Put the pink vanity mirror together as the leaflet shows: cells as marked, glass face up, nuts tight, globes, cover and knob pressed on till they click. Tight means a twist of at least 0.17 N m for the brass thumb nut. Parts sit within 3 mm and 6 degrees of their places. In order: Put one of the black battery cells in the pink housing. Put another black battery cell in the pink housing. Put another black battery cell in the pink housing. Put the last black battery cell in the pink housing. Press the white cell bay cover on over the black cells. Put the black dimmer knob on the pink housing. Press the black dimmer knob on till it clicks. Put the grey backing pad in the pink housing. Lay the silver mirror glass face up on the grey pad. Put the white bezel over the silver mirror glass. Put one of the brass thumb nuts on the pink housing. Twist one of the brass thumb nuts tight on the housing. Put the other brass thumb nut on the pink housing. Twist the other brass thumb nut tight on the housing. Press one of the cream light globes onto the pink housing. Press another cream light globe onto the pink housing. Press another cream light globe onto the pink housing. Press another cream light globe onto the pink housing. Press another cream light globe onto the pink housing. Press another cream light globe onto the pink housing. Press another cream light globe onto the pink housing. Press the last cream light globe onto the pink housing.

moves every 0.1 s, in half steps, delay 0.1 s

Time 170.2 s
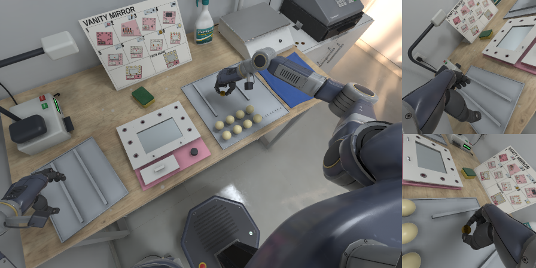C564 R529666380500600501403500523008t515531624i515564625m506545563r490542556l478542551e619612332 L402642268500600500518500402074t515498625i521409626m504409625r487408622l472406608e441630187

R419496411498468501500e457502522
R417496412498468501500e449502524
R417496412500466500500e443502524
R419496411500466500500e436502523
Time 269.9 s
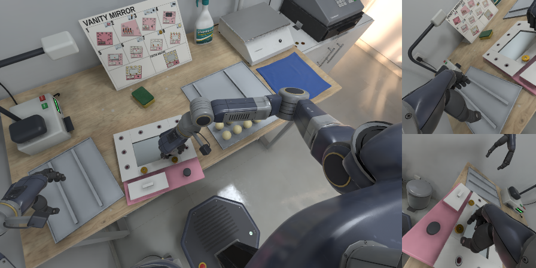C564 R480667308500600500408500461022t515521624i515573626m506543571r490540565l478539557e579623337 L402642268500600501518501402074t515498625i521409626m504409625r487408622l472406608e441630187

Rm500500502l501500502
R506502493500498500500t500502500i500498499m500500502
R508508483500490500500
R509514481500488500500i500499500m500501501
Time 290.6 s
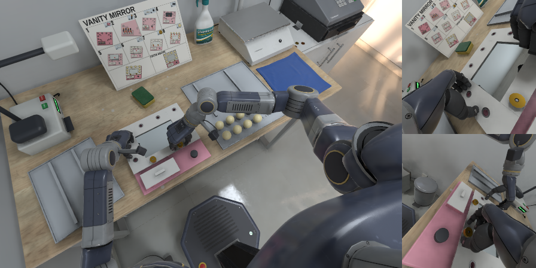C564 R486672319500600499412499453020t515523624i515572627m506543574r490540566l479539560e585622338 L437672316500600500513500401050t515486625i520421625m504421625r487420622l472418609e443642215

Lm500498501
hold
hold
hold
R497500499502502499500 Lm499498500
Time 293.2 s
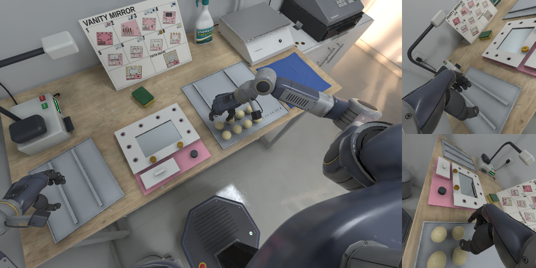C564 R526663346500600500400500499030t515515624i515578626m506543574r490540566l479539560e625619323 L403642269500600501517501401052t515486624i520421625m504419626r487419622l472418609e441631188

hold
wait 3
R504498498 L499500498
hold
hold
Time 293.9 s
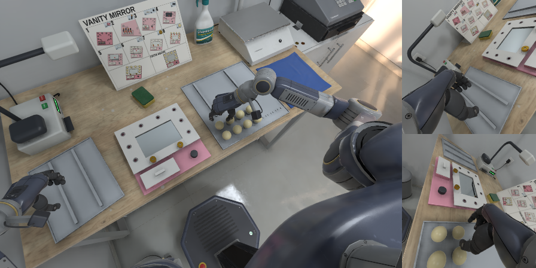C564 R526663346500600500400500499030t515515624i515578626m506543574r490540566l479539560e625619323 L402643269500600500517500401052t515486624i520421625m504419626r487419622l472418609e441631188

hold
R502512495
R503524492
R504530494
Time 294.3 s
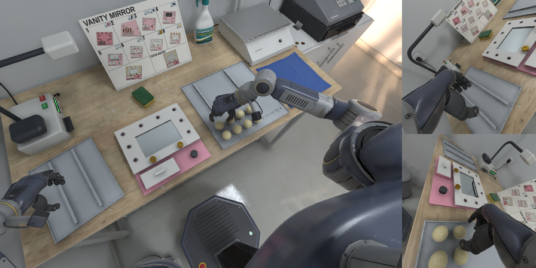C564 R526665345500600500400500499030t515515624i515578626m506543574r490540566l479539560e625620323 L402643269500600500517500401052t515486624i520421625m504419626r487419622l472418609e441631188

R502532495
R501524497
R502516499
R502508499
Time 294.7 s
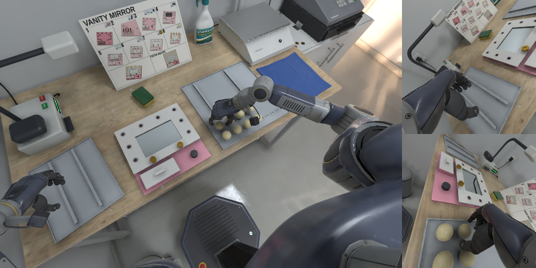C564 R526671345500600500400500499030t515515624i515578626m506543574r490540566l479539560e625623320 L402642269500600500517500401052t515486624i520421625m504419626r487419622l472418609e441631188

hold
hold
Rt500504500i500495500
Rt500505500i500494500
Ri500494500
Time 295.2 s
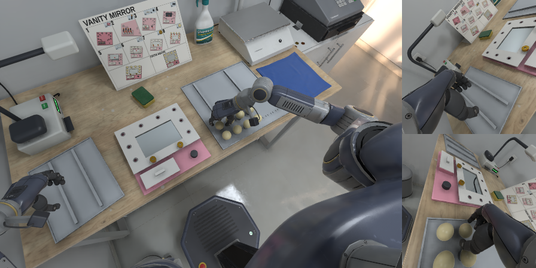C564 R526671345500600500400500499027t515517624i515576626m506543574r490540566l479539560e625623320 L402643269500600500517500401052t515486624i520421625m504419626r487419622l472418609e441631188

Rt500504500i500494500
Rt500504500i500493500
Rt500504500i500493500
Ri500495499
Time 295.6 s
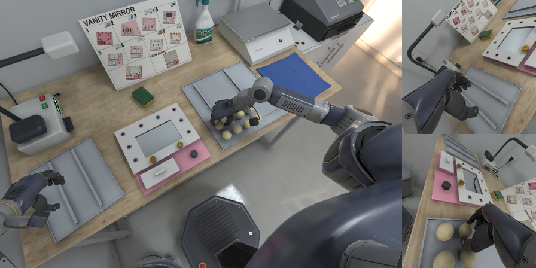C564 R526671345500600500400500499020t515521624i515570626m506543574r490540566l479539560e625623320 L402643269500600500517500401052t515486624i520421625m504419626r487419622l472418609e441631188

Rt501512497i502487496m500500498r500500498l500500498
Rt501521495i503479493m500500497r500500497
Rt502523493i504478492m500500497l501500497
Rt502524493i504477492m500500497r500500497
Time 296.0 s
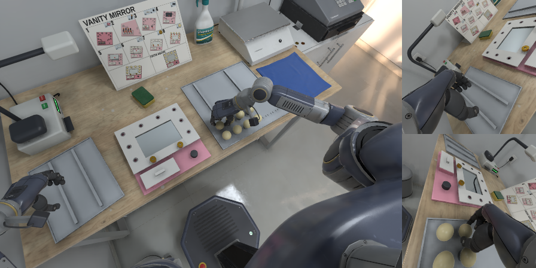C564 R526671345500600500400500499018t515523624i515567625m506543572r490540564l479539558e625623320 L402643269500600500517500401052t515486624i520421625m504419626r487419622l472418609e441631188

Rm500500497r500500497l501501498
R504496498m500500497r500500497l500500498
R501478497m500500497r500500497l500500498
R495456498
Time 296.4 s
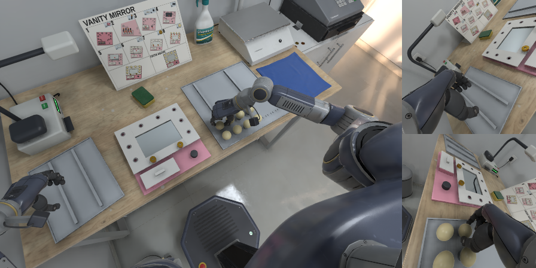C564 R526671345500600500400500499017t515523624i516567625m506543568r490540560l479540555e625623320 L402643269500600500517500401052t515486624i520421625m504419626r487419622l472418609e441631188

R466444493500504500500m500500497r500501497l500501498e475472539
R431444490500510500500e446474558
R401466488500514500500e420486562
R384490484500518500500t503523493m500501498r499501499l500501498e401496558
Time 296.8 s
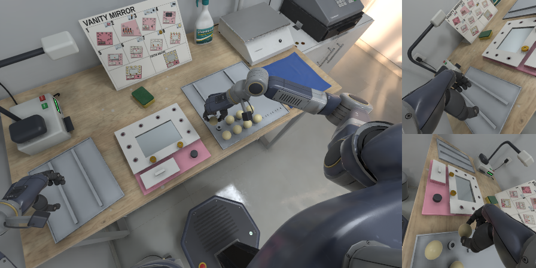C564 R516659343500600500400500504017t515523624i516567625m506544565r491541557l479541553e619618328 L402642268500600500517500401052t515486624i520421625m504419626r487419622l472418609e441631188

R377500483500518500500e388498548
R377500483501518502500e381496538
R380500484501518502500m500501499r500501499
R382500483503518501500
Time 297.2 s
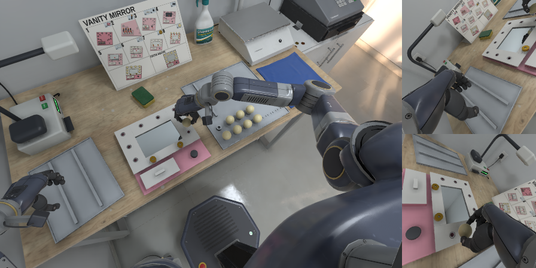C564 R488659340500600499401501517018t515523624i516567625m506545563r490542557l478541551e595617339 L402643269500600500517500401052t515486624i520421625m504419626r487419622l472418609e441631188

R380500484503518501500
R378500485501518502500e375484492
R380502484501518502500e377478483
R381500486501518502500e378476469
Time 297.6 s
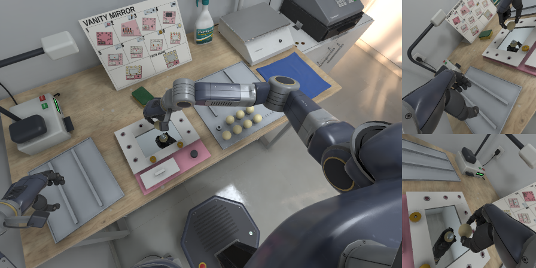C564 R461659337501600499405501530018t516523624i516567625m506545562r490542556l478542551e567615340 L402643268500600500517500401052t515486624i520421625m504419626r487419622l472418609e441631188

R383500487503518503500e382474457
R390502486503516503500e388474446
R406502488501514502500e403476441
R427506492501512502500
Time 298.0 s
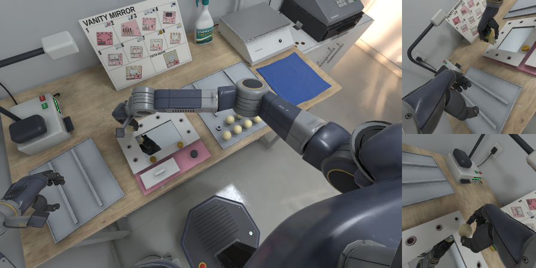C564 R435660333500600500409501542018t516523624i516567625m506545562r490542556l478542551e541609332 L402643268500600500517500401052t515486624i520421625m504419626r487419622l472418609e441631188

R455514495503508501500
R478520500503504501500
R495514504
hold
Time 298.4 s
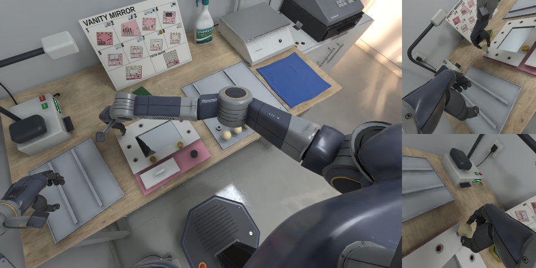C564 R425663332501600500411501546018t516523624i516567625m506545562r490542556l478542551e528606322 L402643268500600500517500401052t515486624i520421625m504419626r487419622l472418609e441631188

R504500500t504523494
L504498498
hold
hold
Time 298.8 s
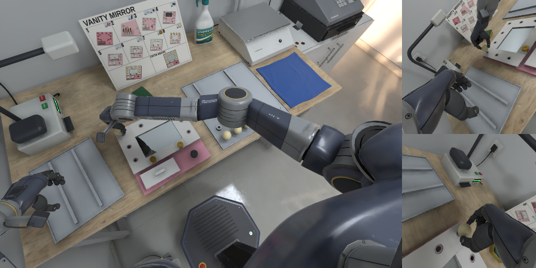C564 R425663333500600500411500546018t517523624i516567625m506545562r490542556l478542551e528607321 L402643268500600500517500401052t515486624i520421625m504419626r487419622l472418609e441631188

R504498500
hold
hold
Rt501524493i502478493
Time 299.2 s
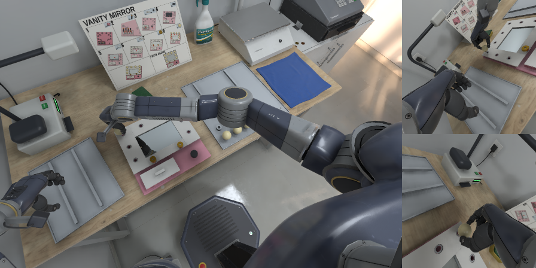C564 R425663333500600500411500546018t518523624i516567625m506545562r490542556l478542551e528607322 L402643268500600500517500401052t515486624i520421625m504419626r487419622l472418609e441631188

hold
hold
R502504499501502497500
R503512501504502494500
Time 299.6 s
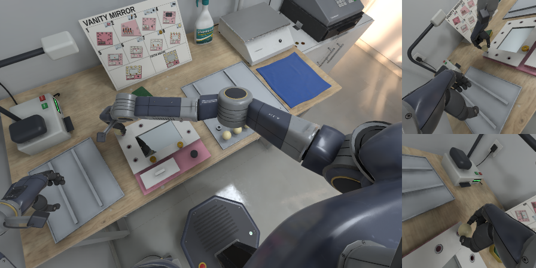C564 R425663333500600500412500547018t518523624i515567625m506545562r490542556l478542551e528607322 L402643268500600500517500401052t515486624i520421625m504419626r487419622l472418609e441631188

R502516499
R502518499t500523493
R504514500
R504510500
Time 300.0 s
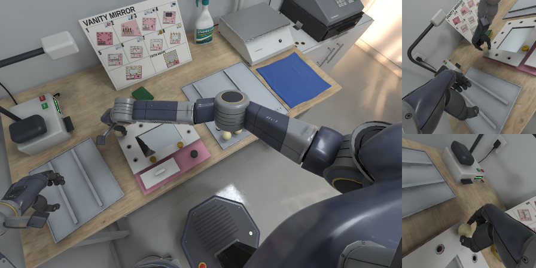C564 R425668333503600502412502547018t517523624i515568625m506545562r490542556l478542551e526607319 L402643268500600500517500401052t515486624i520421625m504419626r487419622l472418609e441631188

R502510499
R504514498
R504518500
R504522500
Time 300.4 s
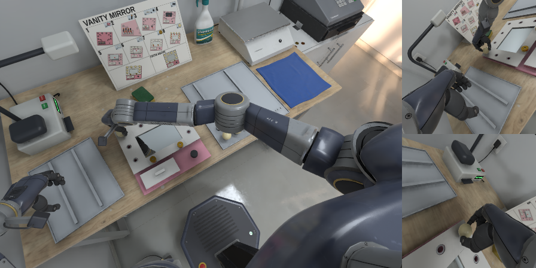C564 R425669333502600502412501547018t517523624i515567625m506545562r490542556l478542551e526608318 L403642268500600501517501401052t515486624i520421625m504419626r487419622l472418609e441631188

R504526500
R504526500t500523494i504477493
hold
hold
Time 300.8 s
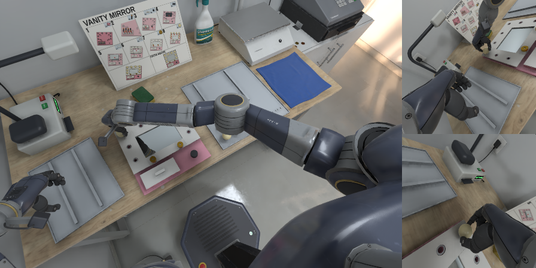C564 R425669333502600502412501547019t516522624i515567625m506545562r490542556l478542551e525608317 L403642268500600501517501401052t515486624i520421625m504419626r487419622l472418609e441631188

R507516501
R507508501
R506502499
R506496499
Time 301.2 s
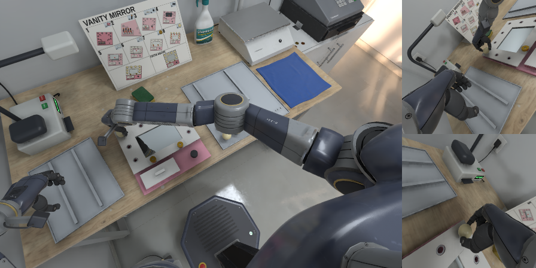C564 R425669333503600502412501547019t516522624i515566625m506545562r490542556l478542551e525608318 L402643268500600500517500401052t515486624i520421625m504419626r487419622l472418609e441631188

R506496499
hold
hold
Ri503477492
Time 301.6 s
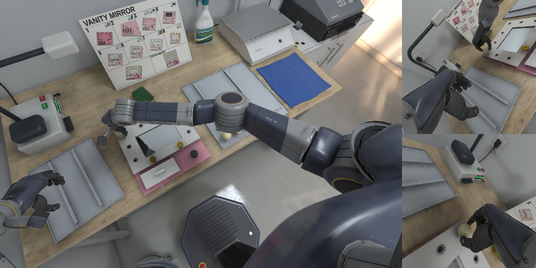C564 R425669333503600502412502547018t516523624i515567626m506545562r490542556l478542551e526608318 L402643268500600500517500401052t515486624i520421625m504419626r487419622l472418609e441631188

Rt500517496i502482494
R504496500t500506499i501494499
R504494500t500499500i501501500
Rt500498500i501502500
R504488500t500497500i500503500
R506468498t500496500i500504500
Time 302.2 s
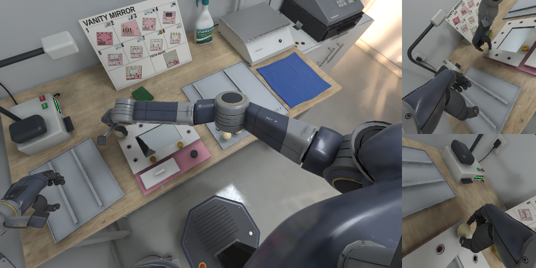C564 R425668333503600502412502547022t517520624i516569626m506545562r490542556l478542551e526608319 L402642268500600500517500401052t515486624i520421625m504419626r487419622l472418609e441631188

R514450498t499494500i500509500m500499505r500500503l500500503e509478522
R548454499t499496500m500498507r500499504l500499503
R582468498t499498500m500498507r500500505l501498506
R604482499m500500506r500499505
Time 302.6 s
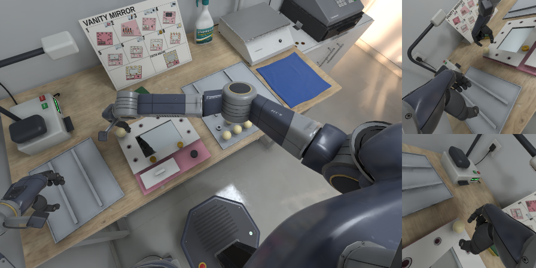C564 R432659333503600502412501547031t516515624i515578626m506544568r490542559l478541554e531605325 L402643268500600501517500401052t515486624i520421625m504419626r487419622l472418609e441631188

R617494500498500501500m500500505r500500503l500500503e600526557
R626502499r500500502l500500502e610526549
R627504498r500500502e611528535
R627504498497502499500e612528524
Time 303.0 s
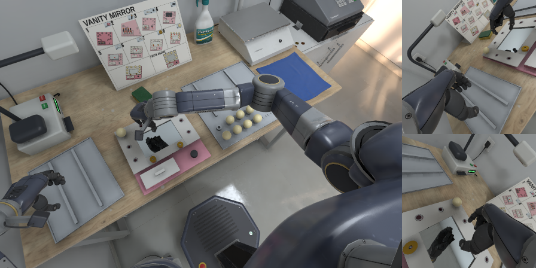C564 R457658333501600502412500547031t516515624i515578626m506543574r490542564l478540558e554611338 L402642269500600500517500401052t515486624i520421625m504419626r487419622l472418609e441631188

R626504501r500499501l500500501e617526513
R626504501r500499501e618522502
R627504498e622520491
R627504498498500501500e626516479
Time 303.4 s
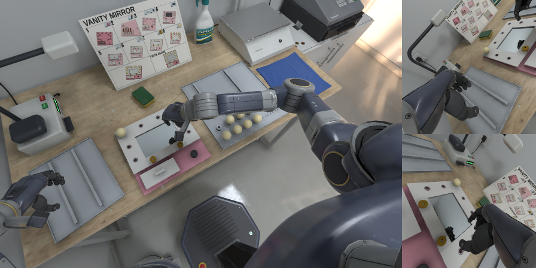C564 R485659333501600502412500548031t515515624i515578626m506543574r490541565l478540559e580617341 L402642268500600501517500401052t515486624i520421625m504419626r487419622l472418609e441631188

R626504499e630510468
R626504499e631500455
R626504501e634492441
R617504500e623484432
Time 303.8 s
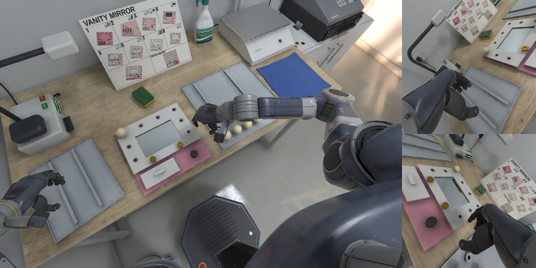C564 R512659333500600501413499548031t515515624i515578626m506543574r490540566l478540559e609619333 L402642268500600500517500401052t515486624i520421625m504419626r487419622l472418609e441631188

R604506499498500501500e607474429
R576512500
R546518500
R523516499
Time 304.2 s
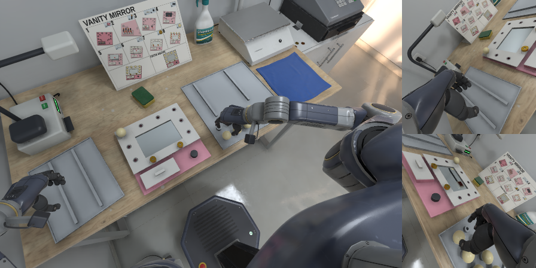C564 R532661333499600501413499549031t515515624i515578626m506543574r490540566l478540559e633615318 L403642268500600501517500401052t515486624i520421625m504419626r487419622l472418609e441631188

hold
hold
R502500499
hold
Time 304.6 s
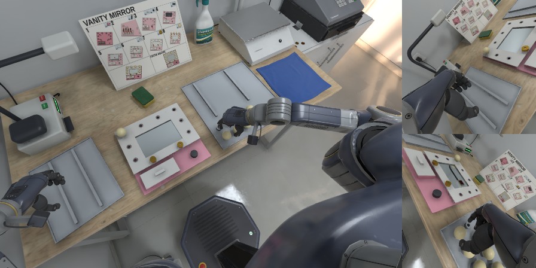C564 R534663333500600500413499548031t515515624i515578626m506543574r490540566l478540559e636615315 L402643269500600500517500401052t515486624i520421625m504419626r487419622l472418609e441631188

R502512499
R502530499
R502538499499500498500
R502534499
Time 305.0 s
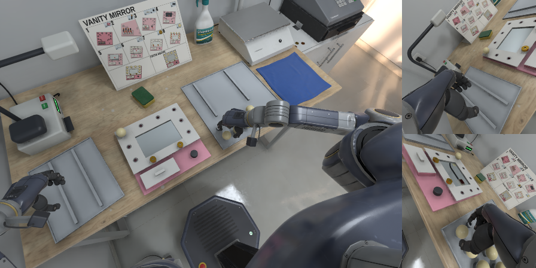C564 R534668333500600500413500549031t515515624i515578626m506543574r490540566l478540559e636616314 L402642268500600500517500401052t515486624i520421625m504419626r487419622l472418609e441631188

R502522499
hold
hold
hold
hold
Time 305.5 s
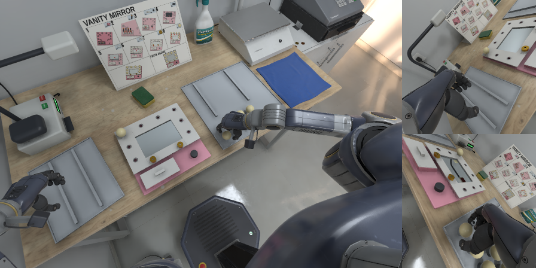C564 R534671333500600500413500548031t515515624i515578626m506543574r490540566l478540559e635618313 L402642268500600500517500401052t515486624i520421625m504419626r487419622l472418609e441631188

hold
R499500498
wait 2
Rt500501500i500499500
Rt500505500i500495500
hold
Rt499505500i499494500
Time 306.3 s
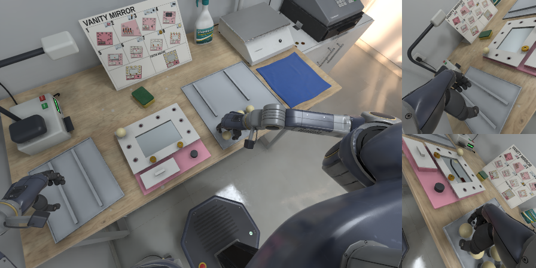C564 R534672333500600500413500548029t516516624i515577626m506543574r490540566l478540559e635619313 L402642268500600500517500401052t515486624i520421625m504419626r487419622l472418609e441631188

Rt499504500i499494500
Rt500504500i500494500
Rt500504500i500493500
Rt500504499i501493498
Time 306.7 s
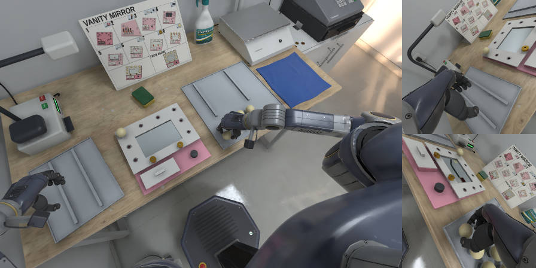C564 R534672333500600500413500548021t515521625i515570626m507543574r490540566l478540559e635619313 L402642268500600500517500401052t515486624i520421625m504419626r487419622l472418609e441631188

Rt501513497i502486496m500500498r500500498l501500498
R502500499t502521494i504478493m500500497r500500497
Rt502523494i503477493m500500497r500500497l501500497
Rt502523494m500500497r500500497
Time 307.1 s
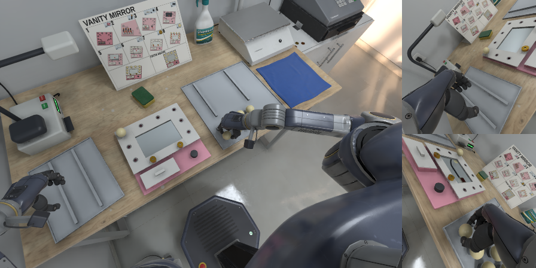C564 R533672333500600500413500548018t515523624i516568625m507543572r490540564l479540558e635619313 L402643268500600500517500401052t515486624i520421625m504419626r487419622l472418609e441631188

Rm500500497r500500497l500500498
R502486499m500500497r500500497l500500498
R501464497m500500497r500500497l500500498
R478446494
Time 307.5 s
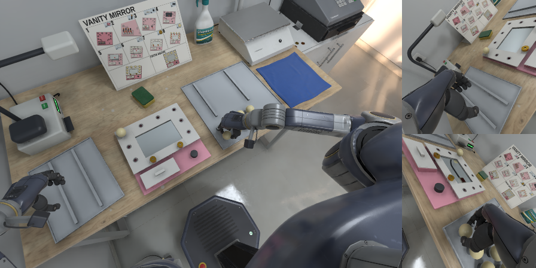C564 R533670333500600500413500549017t515523624i515568625m507543568r490540560l479540555e635618313 L402643268500600500517500401052t515486624i520421625m504419626r487419622l472418609e441631188

R446442490m500500497r500501498l500501498
R414458487e406514579
R392482485e380520580
R381496481m500501498r499501498l500501498e367522565
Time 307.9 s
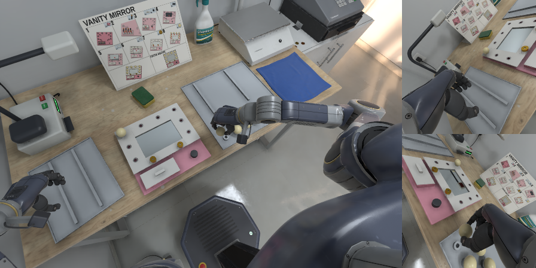C564 R522660331500600500412500548017t515523624i515568625m507543565r490541558l479541553e623619325 L403642268500600500517500401052t515486624i520421625m504419626r487419622l472418609e441631188

R380500479e364516549
R382500478e365506536
R382500478501498502500m500501499r500502499e371498524
R381500481e375492512
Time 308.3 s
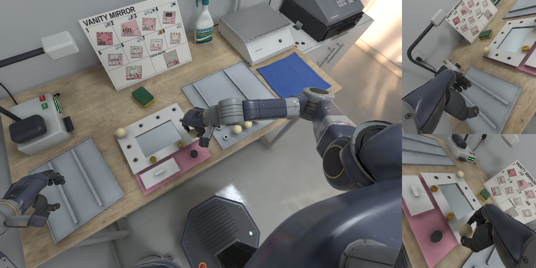C564 R495659328501600499413501549018t515523624i515568625m507544563r490542556l478542551e593622337 L402643269500600500517500401052t515486624i520421625m504419626r487419622l472418609e441631188

R379500482e377486502
R379500482e381482492 L502498499
R382498483503498503500e386478481
R384498484e395476473
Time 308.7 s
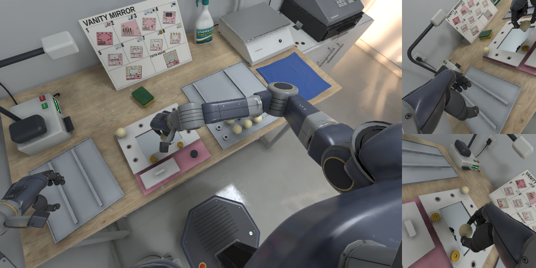C564 R468660323501600499412501548018t515523624i515568625m507545562r490543555l478542551e565619338 L402643268500600500517500401052t515486624i520421625m504419626r487419622l472418609e441631188

R389498484e398474465
R400500486e412476461
R417502490e426480460
R441508495e451488467
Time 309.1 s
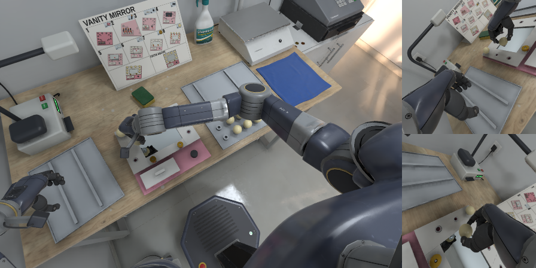C564 R443660320501600500412501547018t515523624i515568625m507545562r490543555l478542551e542613331 L402643268500600500517500401052t515486624i520421625m504419626r487419622l472418609e441631188

R469518498e474498479
R488516503
hold
hold
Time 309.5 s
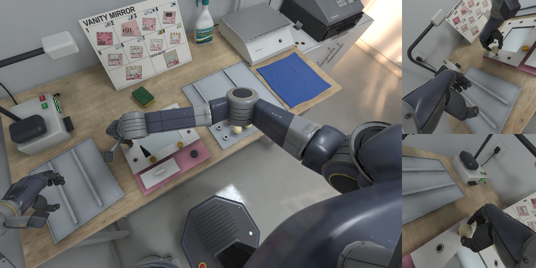C564 R434663319501600500412500547018t515523624i515568625m507545562r490543555l478542551e535612326 L402643268500600500517500401052t515486624i520421625m504419626r487419622l472418609e441631188

hold
R502500499
R502506499
R500512500498498501500
